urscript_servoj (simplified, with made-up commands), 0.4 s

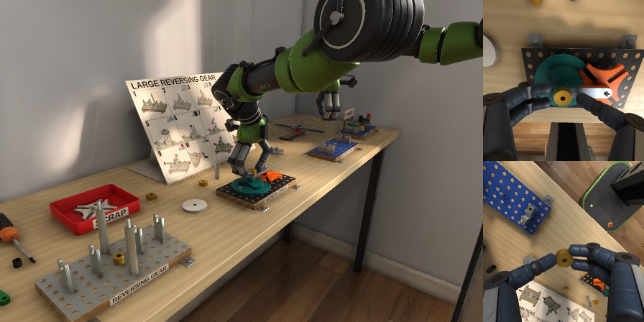R joints 2 -21 111 -30 -63 -129, 377 -278 953, 0 0 -100, -70 71 0, 16, tips 0 -17 129, 12 15 130, -12 17 131. L joints -19 2 73 41 -70 92, 424 29 856, -1 1 -100, -8 -100 -1, 33, tips 0 26 129, 12 -25 131, -12 -25 131. Torso joints 835. Base. Camera -21 654 1177, 57 -74 -35, -79 -62 2
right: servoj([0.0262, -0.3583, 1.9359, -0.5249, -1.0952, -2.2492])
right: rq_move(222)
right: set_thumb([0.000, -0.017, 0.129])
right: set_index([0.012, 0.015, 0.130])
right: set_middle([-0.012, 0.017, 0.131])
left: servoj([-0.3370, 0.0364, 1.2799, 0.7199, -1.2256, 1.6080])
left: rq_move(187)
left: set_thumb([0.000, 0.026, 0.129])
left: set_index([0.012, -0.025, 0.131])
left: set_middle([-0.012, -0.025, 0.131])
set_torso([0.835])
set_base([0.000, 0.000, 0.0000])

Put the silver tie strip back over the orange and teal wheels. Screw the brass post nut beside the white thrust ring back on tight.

right: servoj([0.0251, -0.3565, 1.9344, -0.5258, -1.0964, -2.2486])
right: rq_move(252)
right: set_thumb([0.000, -0.013, 0.127])
right: set_index([0.012, 0.012, 0.128])
right: set_middle([-0.012, 0.011, 0.128])
left: servoj([-0.4519, -0.0882, 1.4145, 0.3165, -0.6838, 2.6507])
left: rq_move(221)
left: set_thumb([0.000, 0.020, 0.128])
left: set_index([0.012, -0.019, 0.130])
left: set_middle([-0.012, -0.019, 0.130])
set_base([0.000, 0.000, 0.0004])
